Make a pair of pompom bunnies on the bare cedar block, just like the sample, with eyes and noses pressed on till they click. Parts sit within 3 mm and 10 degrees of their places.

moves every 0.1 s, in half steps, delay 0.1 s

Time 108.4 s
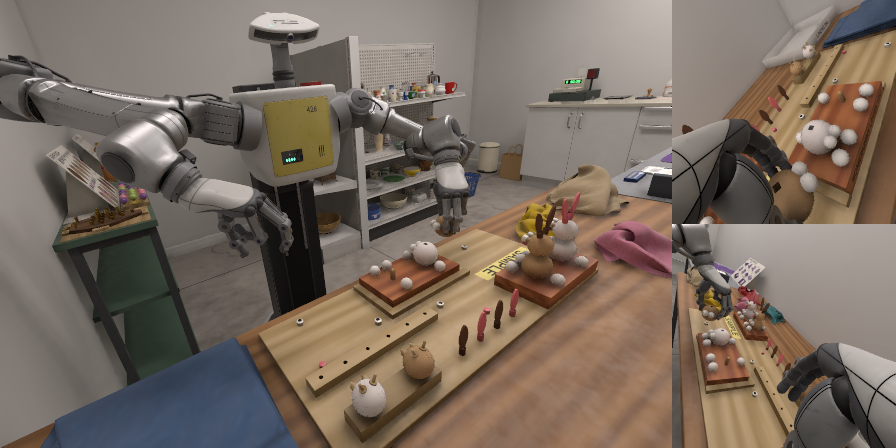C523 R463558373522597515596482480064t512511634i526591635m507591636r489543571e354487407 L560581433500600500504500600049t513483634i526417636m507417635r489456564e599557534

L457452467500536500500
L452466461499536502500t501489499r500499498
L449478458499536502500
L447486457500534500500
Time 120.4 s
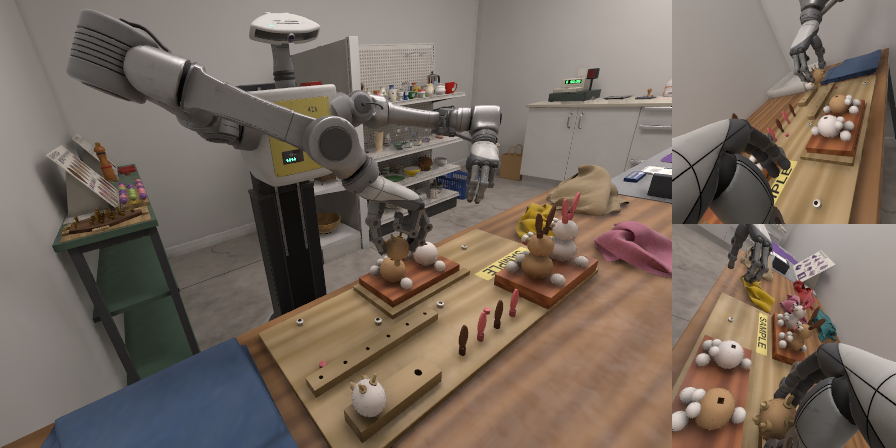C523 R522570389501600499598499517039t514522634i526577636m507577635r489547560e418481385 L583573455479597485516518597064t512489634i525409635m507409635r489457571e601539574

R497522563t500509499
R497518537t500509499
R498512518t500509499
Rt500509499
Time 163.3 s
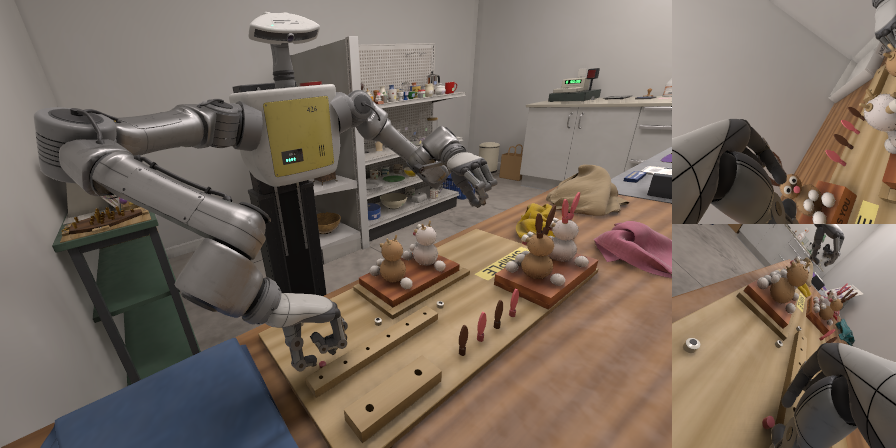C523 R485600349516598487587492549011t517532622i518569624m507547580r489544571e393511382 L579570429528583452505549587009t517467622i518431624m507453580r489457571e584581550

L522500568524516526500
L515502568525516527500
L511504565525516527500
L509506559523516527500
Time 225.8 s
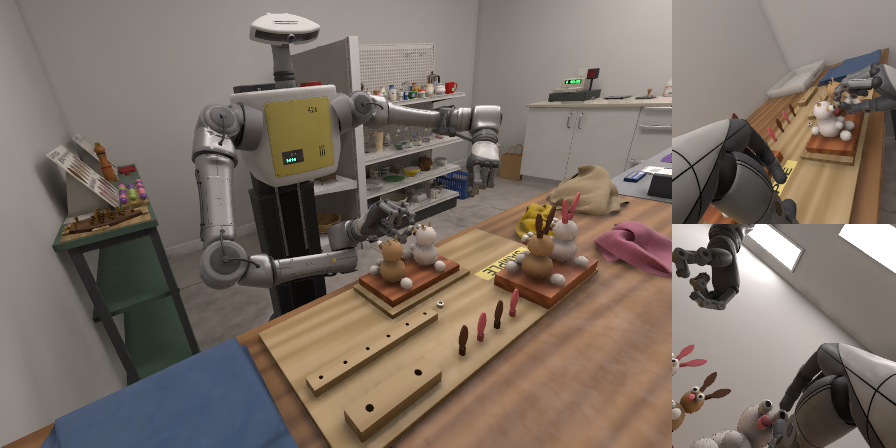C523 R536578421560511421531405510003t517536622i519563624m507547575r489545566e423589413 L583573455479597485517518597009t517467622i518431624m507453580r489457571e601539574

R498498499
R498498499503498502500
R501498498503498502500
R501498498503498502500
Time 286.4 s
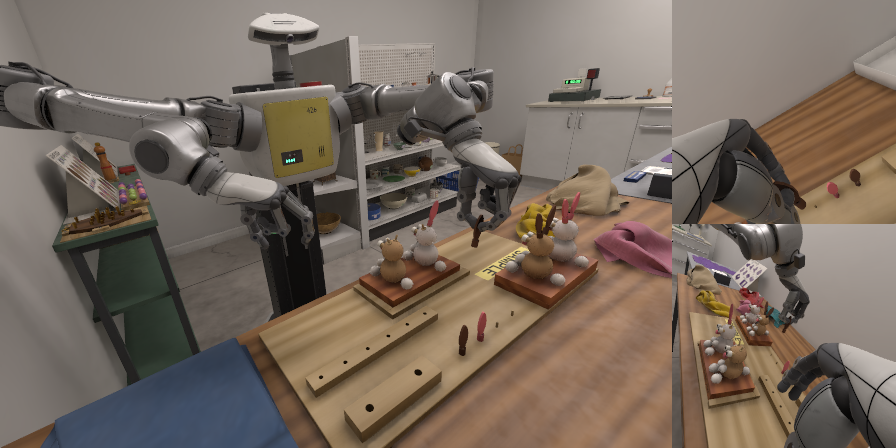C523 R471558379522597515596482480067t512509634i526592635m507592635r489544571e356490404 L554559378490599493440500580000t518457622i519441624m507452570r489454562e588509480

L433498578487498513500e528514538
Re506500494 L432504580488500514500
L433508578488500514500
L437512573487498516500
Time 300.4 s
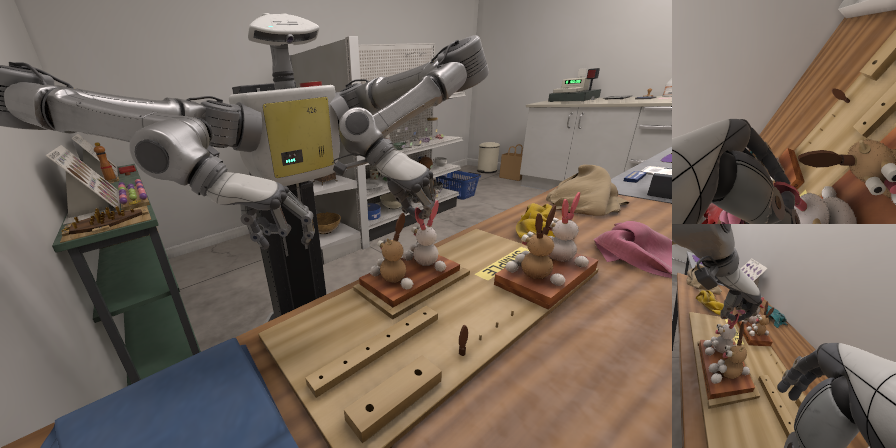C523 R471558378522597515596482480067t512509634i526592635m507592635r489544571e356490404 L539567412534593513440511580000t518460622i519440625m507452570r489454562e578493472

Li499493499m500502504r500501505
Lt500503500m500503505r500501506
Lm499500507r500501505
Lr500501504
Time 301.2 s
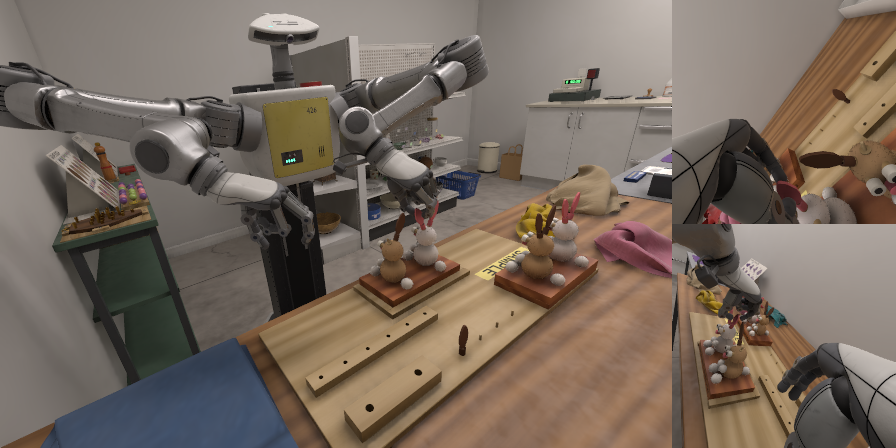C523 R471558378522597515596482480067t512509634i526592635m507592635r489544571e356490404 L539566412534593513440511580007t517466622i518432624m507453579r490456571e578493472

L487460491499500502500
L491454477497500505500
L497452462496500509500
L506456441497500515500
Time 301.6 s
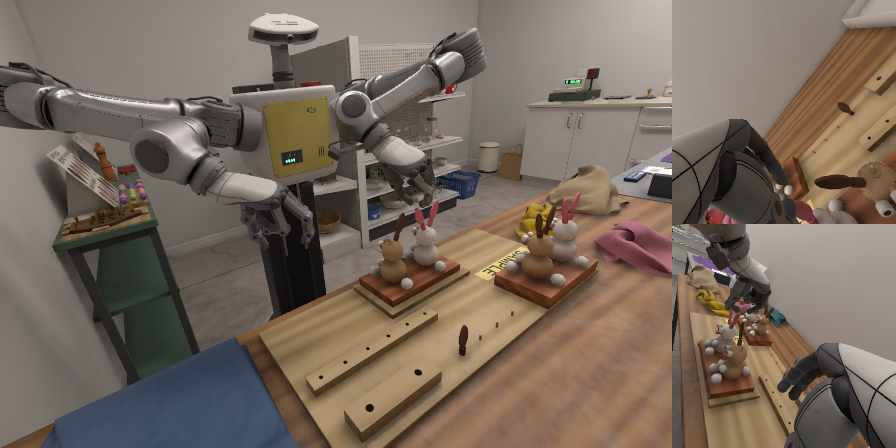C523 R471558378522597515596482480067t512509634i526592635m507592635r489544571e356490404 L537557406531595511440510579008t517467622i518432624m507453580r490456571e576488472

L512462421496500517500e492492494
L515470409494500516500
L514478404493500514500
L517492403493500514500
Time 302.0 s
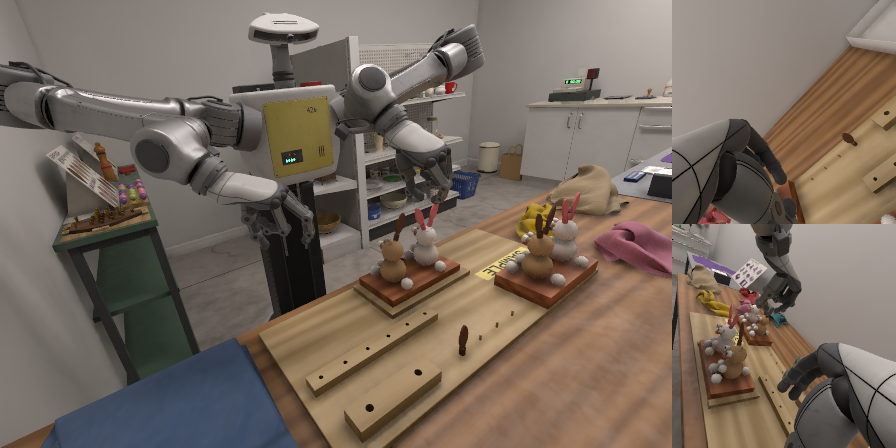C523 R471558378521597515596482480067t512509634i526592635m507592635r489544571e356489404 L538551390521597510439505579008t517467622i518432624m507453580r490456571e574487471

L518502401493502514500
L517520406494502513500e465540462
L516536412494500513500e461544462
L514556425492500512500e466556465
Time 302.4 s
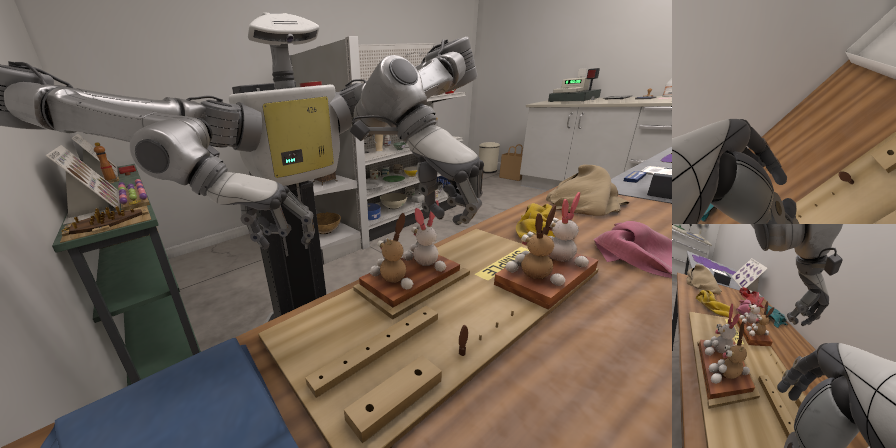C523 R471558378521597514596482480067t512509634i526592635m507592635r489544571e356489404 L541553369510599508439500579008t517467622i518432624m507453580r490456571e568493464

L511574440493500510500e470566470
L509588458494502508500e475568476
L506596473493502507500
L504598483493500507500
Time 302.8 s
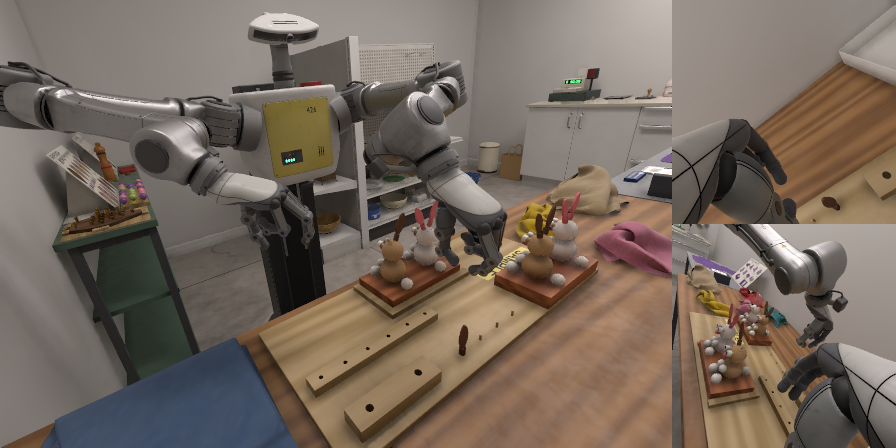C523 R471558378521597515596482480067t512509634i526592635m507592635r489544571e356489404 L543569356503600506439497579008t517467622i518432624m507453580r490456571e561505458

L504592491
L503572495498500503500
L501548498498500503500
L499522502
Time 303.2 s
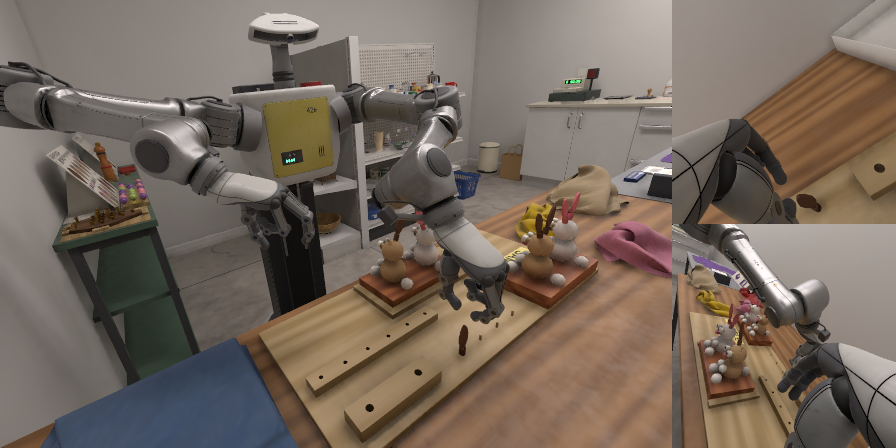C523 R471558378521597515596482480067t512509634i526592635m507592635r489544571e356489404 L544587353499600504439496579008t517467622i518432624m507453580r490456571e559518456

L499506504
hold
hold
L501504503
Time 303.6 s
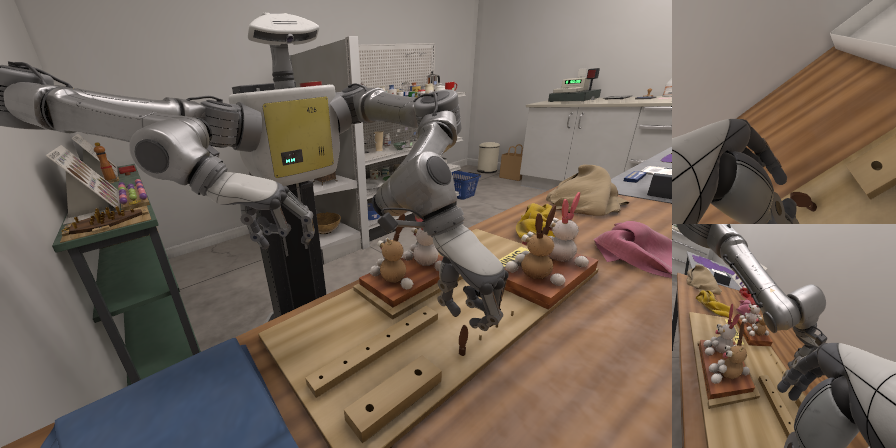C523 R471558379522597515596482480067t512509634i526592635m507592635r489544571e356489404 L544589353499600503439496579008t517467622i518432624m507453580r490456571e559520456

L501512503
L501522503e489512498
L501526503
L501526503
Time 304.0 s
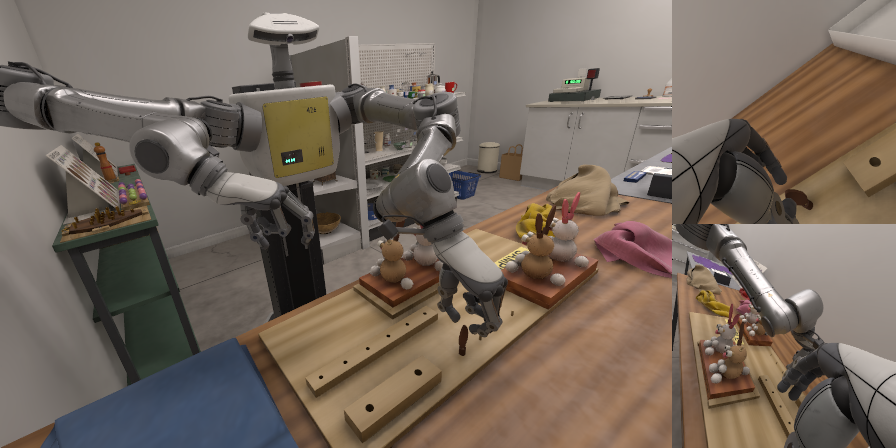C523 R471558378522597515596482480067t512509634i526592635m507592635r489544571e356489404 L544592353499600503439496579008t517467622i518432624m507453580r490456571e558522456

L501524503t500498500i500502500
L499516504t501495500i501505500
L501506503t501495500i501505500
L501502503t501495500i501506500
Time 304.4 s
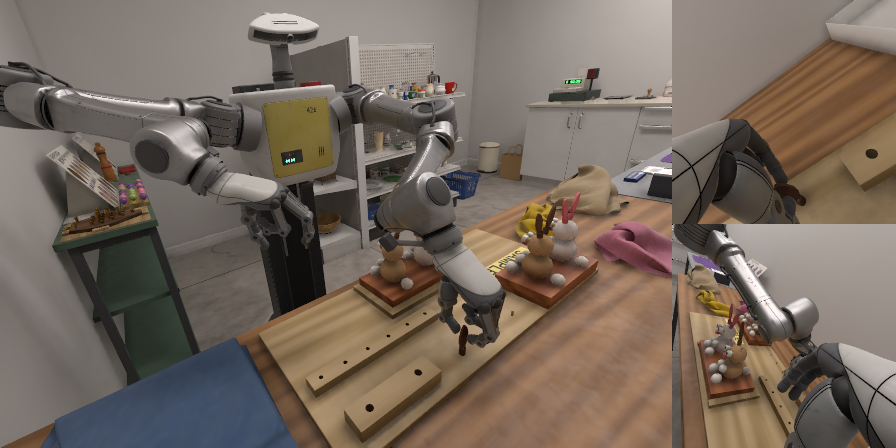C523 R471558378522597515596482480067t512509634i526592635m507592635r489544571e356489404 L544597353499600503439496579002t517463622i519436624m507453580r490456571e557525456

Lt501495500i500506500
Lt501495500i500506500
Lt501495500i501506499
Lt500498499i500502498
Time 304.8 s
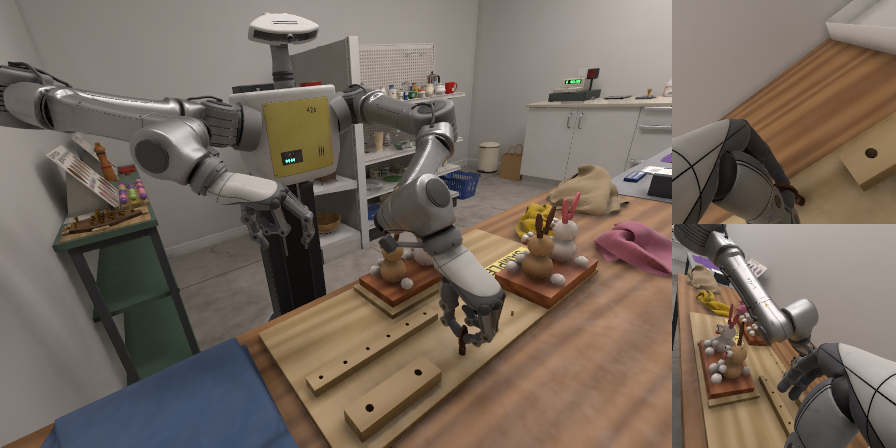C523 R471558378522597515596482480067t512509634i526592635m507592635r489544571e356489404 L544597353499600503439496579000t518458623i519441625m507453580r490456571e557525456

L501496506t500496498i501505497m500500498r500500498
L501492506t500495498m500500496r500500497
L501486503r500500497
L501476503m500500497r500500497
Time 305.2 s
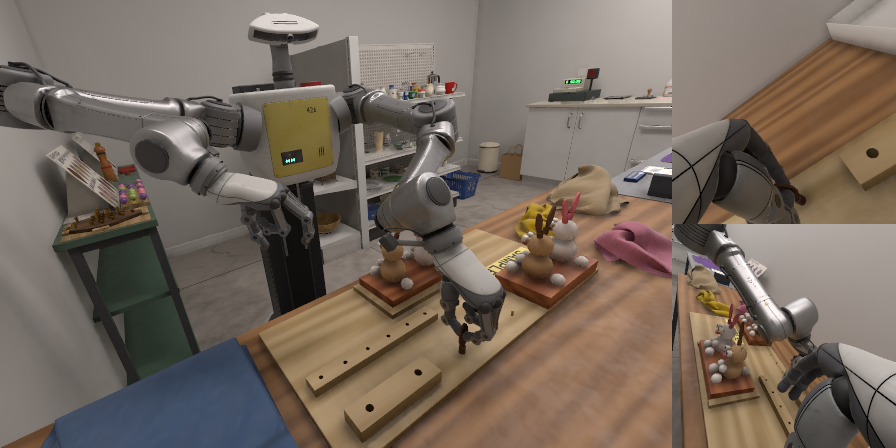C523 R471558378522597515596482480067t512509634i526592635m507592635r489544571e356489404 L544597353499600503439497579000t518458622i519442624m507453577r490456569e557525456

L499464504m500500497r500500497
L497446505500502500500m500500497r500500497
L496430507501502498500m500500497r500500497e501454496
L496414509502500497500m500500497r500499497
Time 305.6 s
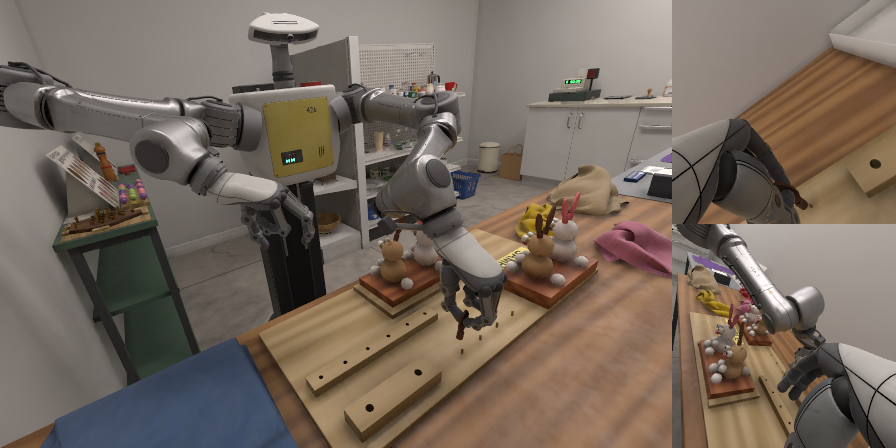C523 R471558378522597515596482480067t512509634i526592635m507592635r489544571e356489404 L543588353499600503440497580000t518458622i519442624m507453573r490456565e559521456

L494402513503500495500
L488402521503500495500m500499498r499499499
L483408529503500492500
L472424546505500489500e503442509
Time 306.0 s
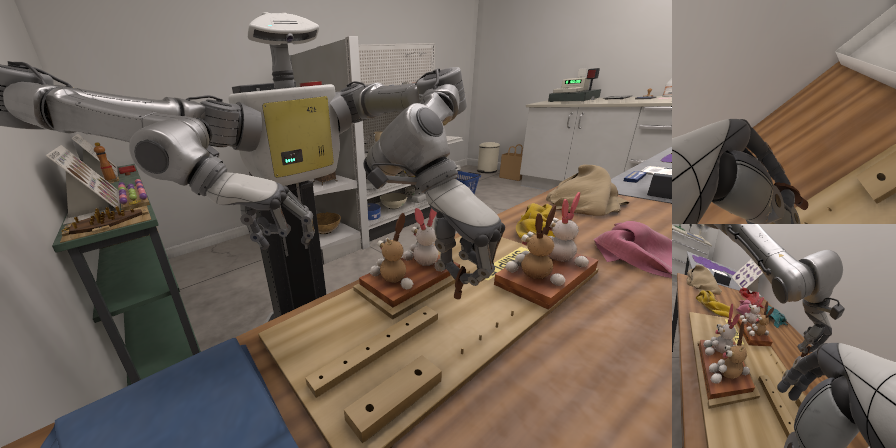C523 R471558378522597515596482480067t512509634i526592635m507592635r489544571e356489404 L541566357504600504439499580000t518458622i519442624m507452570r489455562e562505458

L462444561506502487500e503446509
L453468574508502484500e502460508
L445486581508500484500e494472501
L445496586508500481500e491478499
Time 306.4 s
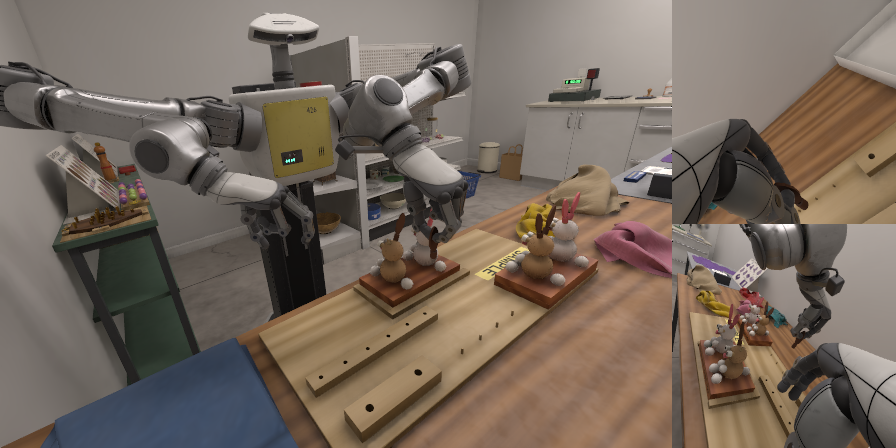C523 R471558379522597515596482480067t512509634i526592635m507592635r489544571e356489404 L532558372515599508440502580000t518458622i519442624m507451570r489455562e563495460

L444500588508500481500e483480493
L442506586509500482500e476484489
L444514583509502482500e471490486
L456520569509502482500e468496483
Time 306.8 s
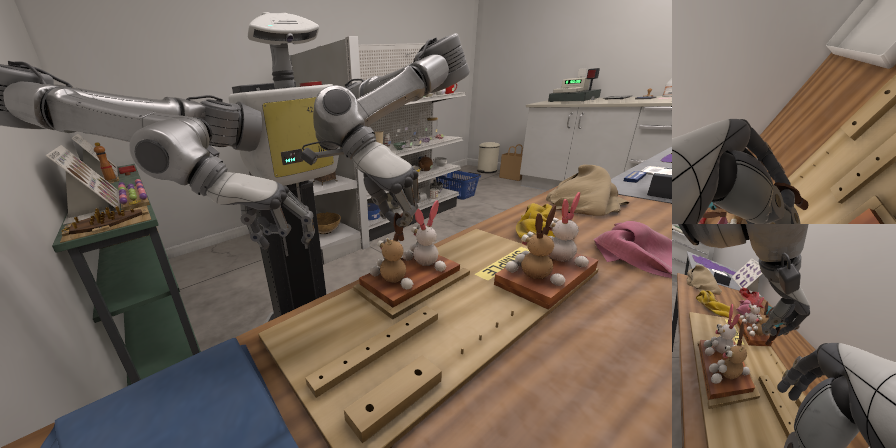C523 R471558379522597515596482480067t512509634i526592635m507592635r489544571e356489404 L520559389528595512442507581000t518458622i519442624m507451570r489455562e560491459

L469524554508500484500
L483522532
L494514516505500496500
hold
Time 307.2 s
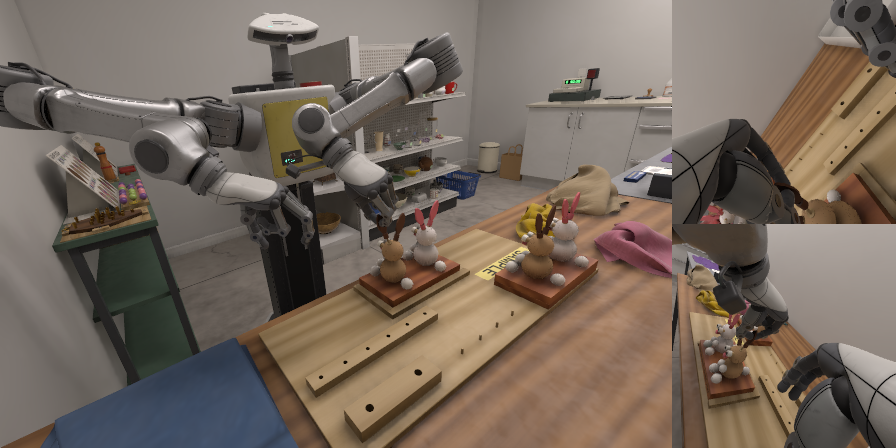C523 R471558378522597515596482480067t512509634i526592635m507592635r489544571e356490404 L517563397535593515442509581000t518458622i519442624m507451570r489455562e557491457

L501502506
hold
hold
L499496502
L499496502498498499500
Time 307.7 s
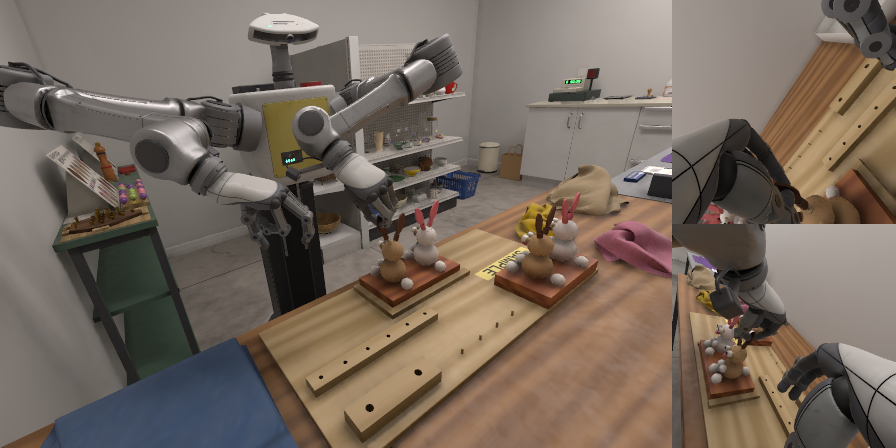C523 R471558378522597515596482480067t512509634i526592635m507592635r489544571e356490404 L517564397535592516442508581000t518458622i519442624m507451570r489455562e556492457

L501498503499498497500e484490494
L501500503501498496500e482484495
L501498503501496496500e482484495
L501500503e483486496
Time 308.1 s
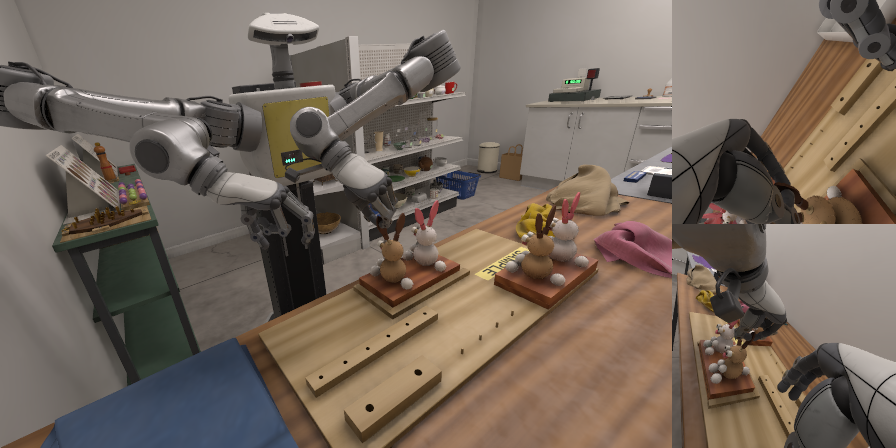C523 R471558378521597515596482480067t512509634i526592635m507592635r489544571e356490404 L517564397537591517442509581000t518458622i519442624m507451570r489455562e554490456

L502504504501498498500e488492497
L504506505
L502504504
L502502504
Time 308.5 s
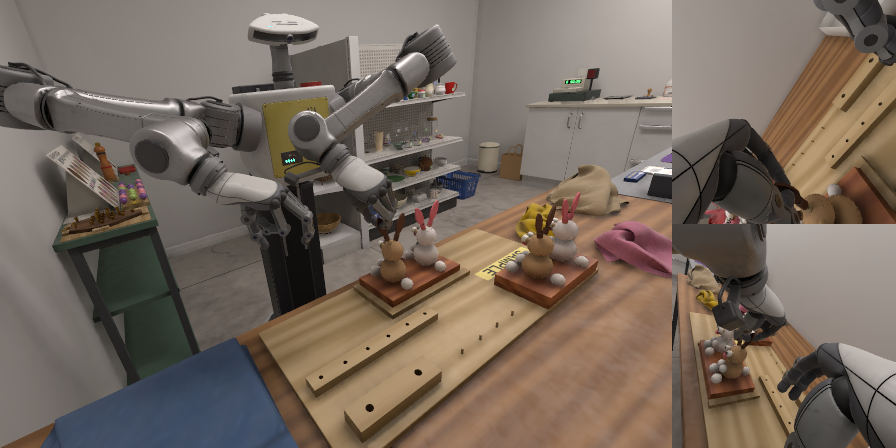C523 R471558378522597515596482480067t512509634i526592635m507592635r489544571e356490404 L517565397538591518440509580000t518458622i519442624m507451570r489455562e552488456

hold
L501500503
hold
hold
L502500504
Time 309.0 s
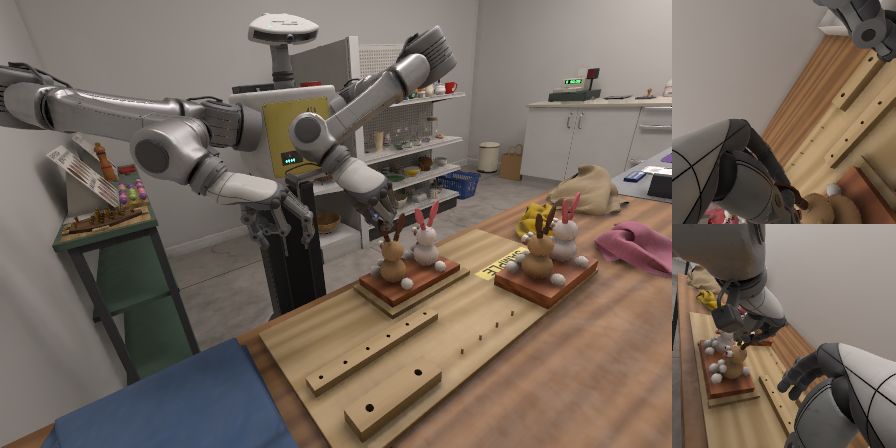C523 R471558378522597515596482480067t512509634i526592635m507592635r489544571e356490404 L517566397538591518440509580000t518458622i519442624m507451570r489455562e552488456

L502502504498500503500
L502502504
L502504504498500503500
L502504504
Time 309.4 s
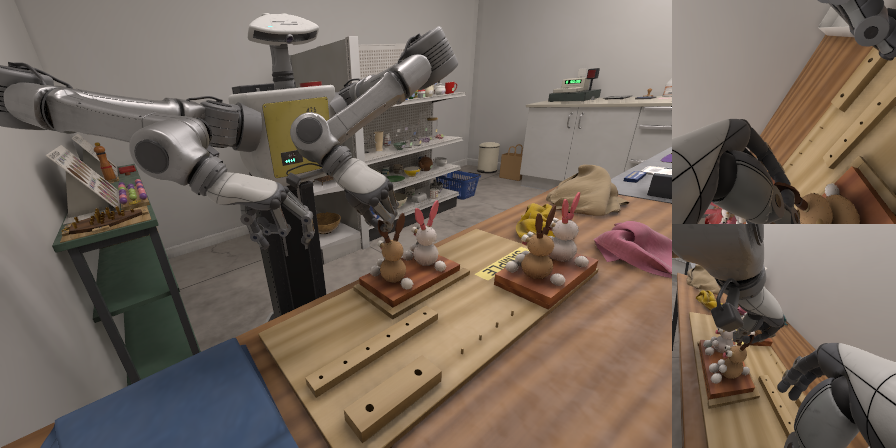C523 R471558378522597515596482480067t512509634i526592635m507592635r489544571e356490404 L517566397537591517440509580000t518458622i519442624m507451570r489455562e553489456

L502502504i500503498r500499500
Lt500499500i500501500r500499500
Lt500501500i500499500r500501500
Lr500501500
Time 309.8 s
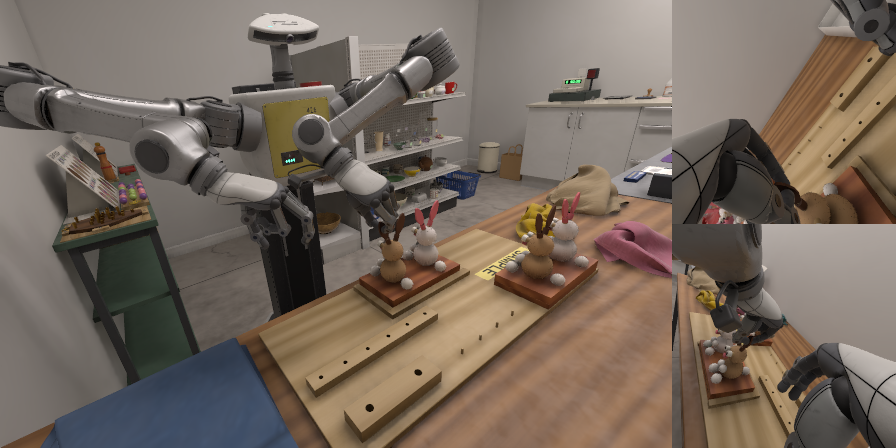C523 R471558378522597515596482480067t512509634i526592635m507592635r489544571e356490404 L518567397536592517440509580000t518458622i519441624m507451570r489454562e554489456

Lt500501500i500499500
Lt500501500i500499500
Lt500503500i500497500
Lt499506500i499494500m500500502r500501503
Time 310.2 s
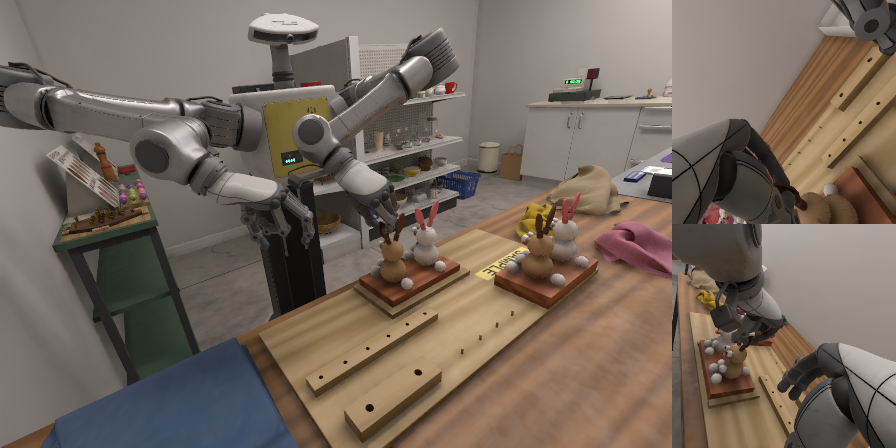C523 R471558378522597515596482480067t512509634i526592635m507592635r489544571e356490404 L518567397536592517440509580000t518460623i519439624m507451570r489455562e554489456

Lt499506500i499494500m500501506r500501506
Lm500500506r501501506
Lm500500503r501500505
Lm500500502
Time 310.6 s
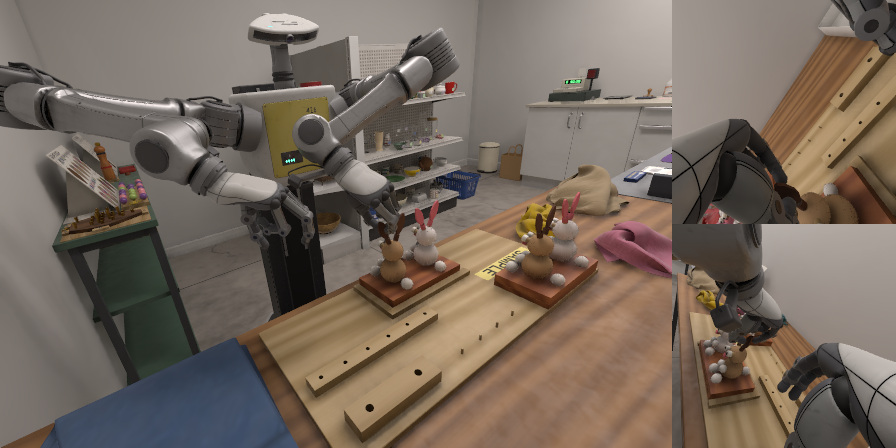C523 R471558378522597515596482480067t512509634i526592635m507592635r489544571e356490404 L518567397536592517440509580007t517466623i518433624m507452576r489457569e554489456

L501496503m500500502r500500502
L499490502m500500502
L496482499i500499500m500500502
L491470496t499504499i499496499m500500502
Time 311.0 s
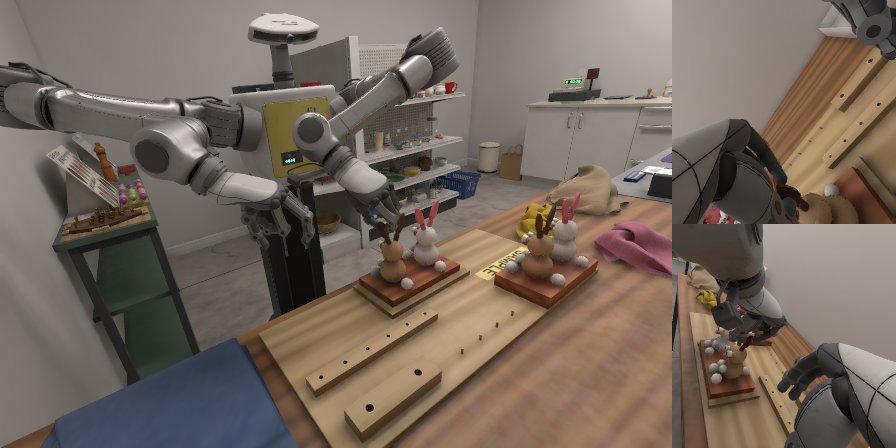C523 R471558378522597515596482480067t512509634i526592635m507592635r489544571e356490404 L517566397536592517440509580007t517466623i518433624m507452578r489457571e554489456

L488462497500502500500t499508499i499493499
L493462500501508503500t499510500i499490500m500501501
L501468506503514507500t498511500i499490500m500501501
L516476516505520511500t498509501i499491501
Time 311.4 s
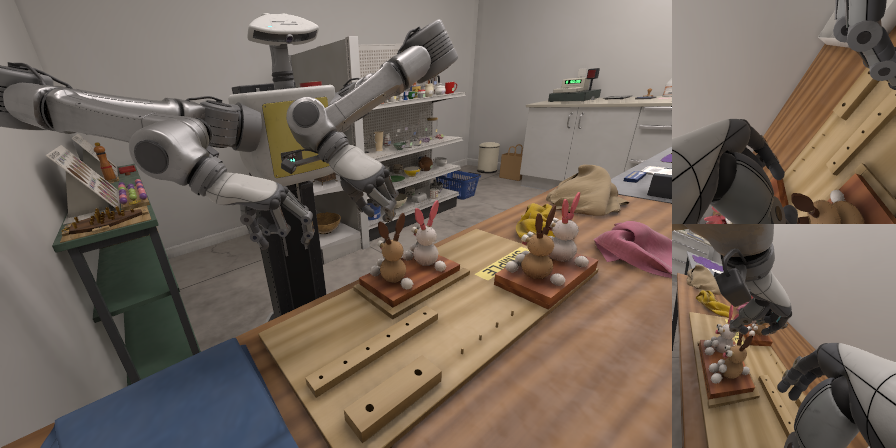C523 R471558378522597515596482480067t512509634i526592635m507592635r489544571e356490404 L516558396535592516444507583023t515477622i517422624m507453580r489457571e555484458

L528484526507528512500
L542488538506532513500e580490556
L553488547506532516500e590492570
L563488557506532516500e599500586
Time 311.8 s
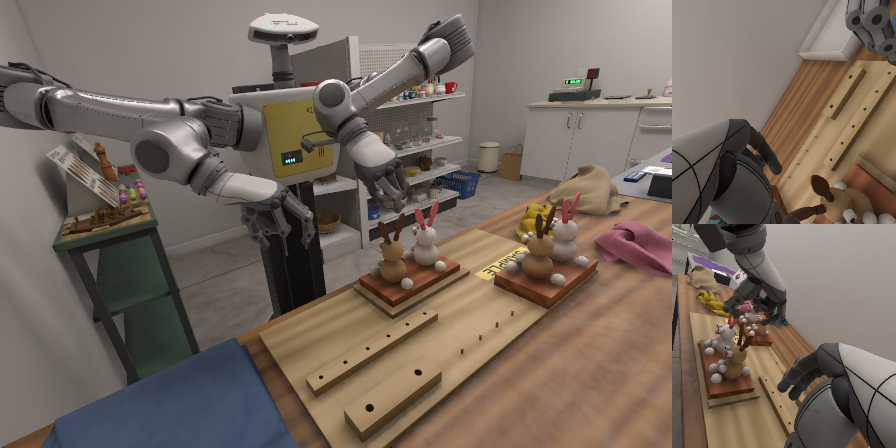C523 R471558378522597515596482480067t512509634i526592635m507592635r489544571e356489404 L523555403529595513464499593031t514482623i516416625m507453580r489457571e571482470

L570490564506532513500e601502601
L577492568506532513500
L580492571504532515500
L582494572503532514500
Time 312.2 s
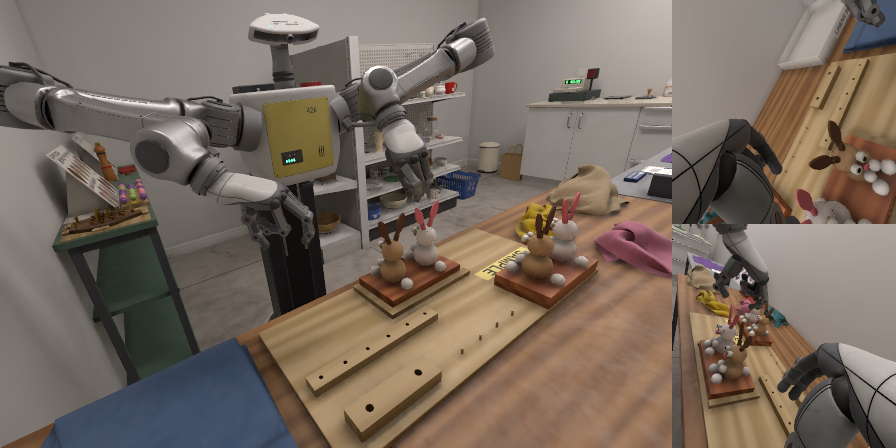C523 R471558378522597515596482480067t512509634i526592635m507592635r489544571e356490404 L537554415524597510485494599031t514482623i516416625m507453580r489457571e587482487

L582498575504532512500
L582500575504532512500e549504639
L582502572504532512500e536502637
L580504571501532513500e522502633
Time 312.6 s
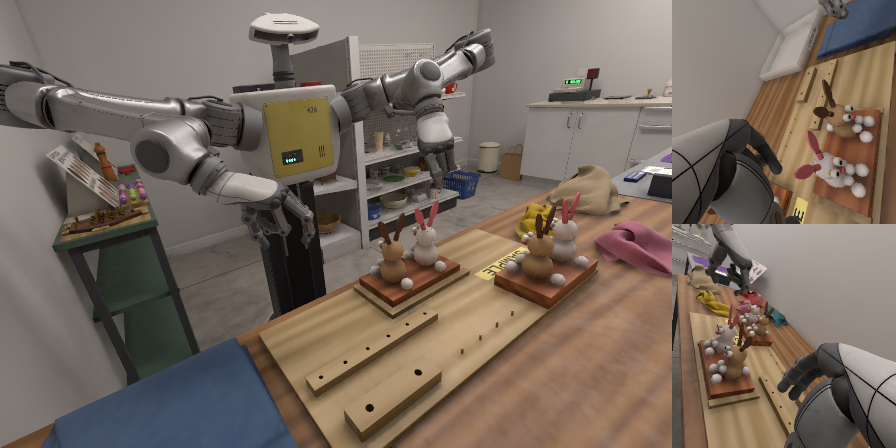C523 R471558379522597515596482480067t512509634i526592635m507592635r489544571e356489404 L556554432516598507513491599031t514482623i516416625m507453580r489457571e603485524

L580510571501532513500
L577516568501532513500
L573524563501534513500
L564534555501534510500
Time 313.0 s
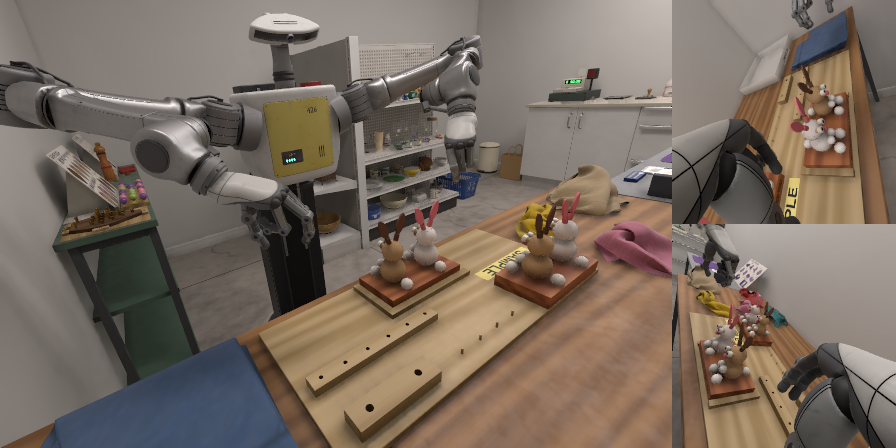C523 R471558379522597515596482480067t512509634i526592635m507592635r489544571e356489404 L570557444510599503535493594031t514482623i516416625m507453580r489457571e605485544

L555544547499534509500
L542554535498532511500
L530556527499530509500
L519548518498524506500
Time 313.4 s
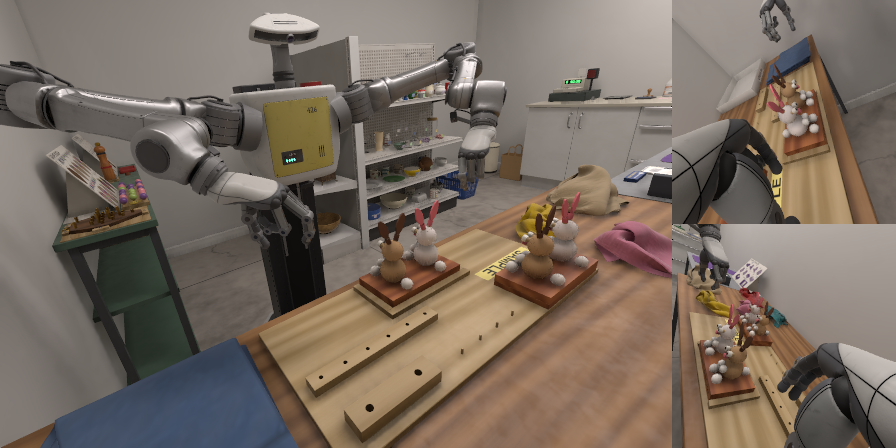C523 R471558379521597515596482480067t512509634i526592635m507592635r489544571e356490404 L581569454502600500559499581031t514482623i516416625m507453580r489457571e605490555

L511534509499516504500
L504516505
hold
L498498503501502498500
